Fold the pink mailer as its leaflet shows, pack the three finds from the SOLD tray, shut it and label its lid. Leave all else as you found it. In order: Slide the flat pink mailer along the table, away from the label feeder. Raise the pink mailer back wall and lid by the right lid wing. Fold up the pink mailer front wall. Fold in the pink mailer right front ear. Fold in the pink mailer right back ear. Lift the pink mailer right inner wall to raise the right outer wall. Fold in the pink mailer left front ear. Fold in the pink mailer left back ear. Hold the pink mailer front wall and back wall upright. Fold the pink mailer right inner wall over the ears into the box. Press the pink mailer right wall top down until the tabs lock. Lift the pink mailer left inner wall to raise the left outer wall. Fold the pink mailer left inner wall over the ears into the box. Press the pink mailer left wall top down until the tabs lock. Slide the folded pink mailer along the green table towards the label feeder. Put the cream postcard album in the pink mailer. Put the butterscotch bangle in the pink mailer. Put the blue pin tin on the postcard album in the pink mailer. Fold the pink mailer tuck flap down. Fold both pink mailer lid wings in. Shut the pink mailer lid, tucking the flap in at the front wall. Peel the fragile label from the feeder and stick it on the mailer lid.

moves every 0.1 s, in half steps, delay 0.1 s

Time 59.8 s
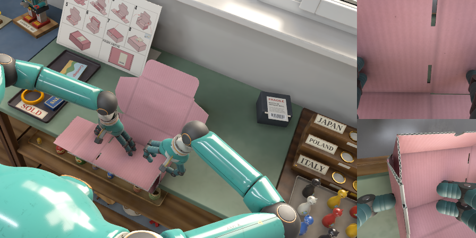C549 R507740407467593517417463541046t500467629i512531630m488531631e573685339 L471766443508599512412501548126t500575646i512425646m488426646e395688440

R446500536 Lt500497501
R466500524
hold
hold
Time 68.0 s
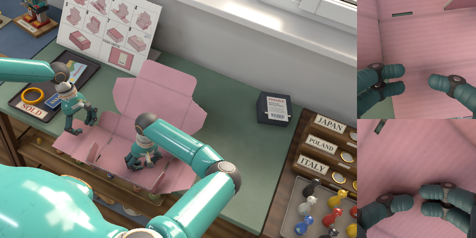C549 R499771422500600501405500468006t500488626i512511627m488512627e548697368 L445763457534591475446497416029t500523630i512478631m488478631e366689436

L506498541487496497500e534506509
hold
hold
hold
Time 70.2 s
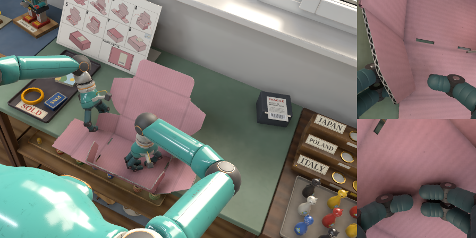C549 R499771422500600501405500468007t500488626i512511627m488512627e548697368 L456762452522588458469466411025t500520629i512477631m488479630e382688440

L542478459502478527500
L561484464503446541500t500493496i500508496m500506497
L569496473514428544500t500493497i500508497m500506498e578460508
L568510482528424535500t500494498i500507498m500506499e573454504
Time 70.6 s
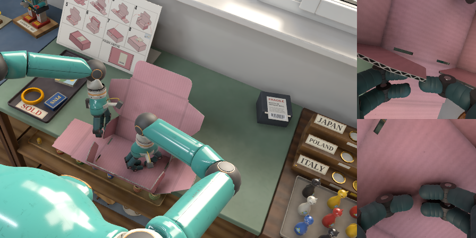C549 R499771422500600501405500468007t500488626i512511627m488512627e548697368 L463758443509593464494464407007t500510624i512486627m488487627e390684441

L559518493537428527500t500497500i500505500m500504500
L552524503538432520500t500496500i500506500m500505500
L544528509533440513500t500495500i500506500m500505500
L537528511521454506500m500505500
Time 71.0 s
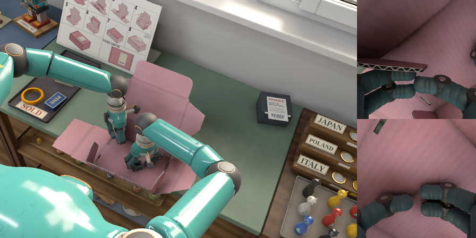C549 R499771422500600501405500468007t500488626i512511627m488512627e548697368 L477762441500600493554494416000t500504623i512493626m488493626e409677440

L526520513510472500500t500507506i500496505m500496505
L511512509504486498500
L493498502494508498500m500496503
L469478494477544494500i500497502
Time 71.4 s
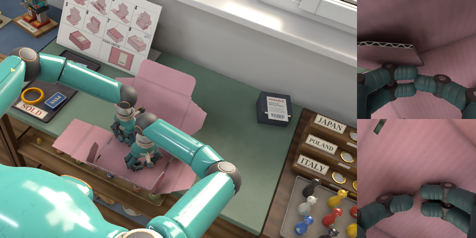C549 R499771422500600501405500468007t500488626i512511627m488512627e548697368 L481766443500600500568500427000t500509628i512492630m488491630e411679439

L448466495463572486500i500497501
L433470504463582476500i500498501e405532507
L428482517469584468500e402558499
L428496533481582460500i500501500e403564490
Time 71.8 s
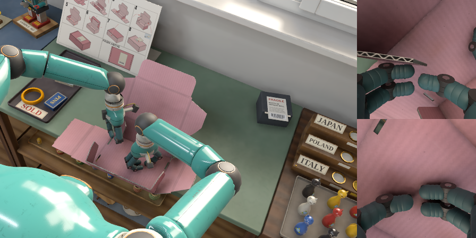C549 R499771422500600501405500468007t500488626i512511627m488512627e548697368 L471759442505598479529478407004t500511629i512489631m488490630e398681441

L430508544493578451500e407562482
L426508536497556442500e389546473
L421502522494530437500t500503500i500498499m500497500
L433500511491516434500t500511500i500489499m500489500
